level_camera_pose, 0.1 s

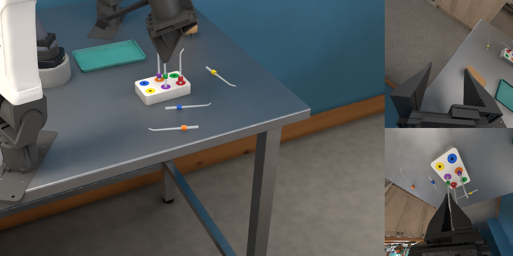R -59 547 985, 33 94 4, -12 0 99, 4. L 20 521 1380, 62 60 -52, -61 -5 -79, 75. Camera 644, 0 60 80, 100 0 0
R485637496533594504488500599004 L505630595562560448439495421075

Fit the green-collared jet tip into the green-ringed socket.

R486633497533594506485499599000
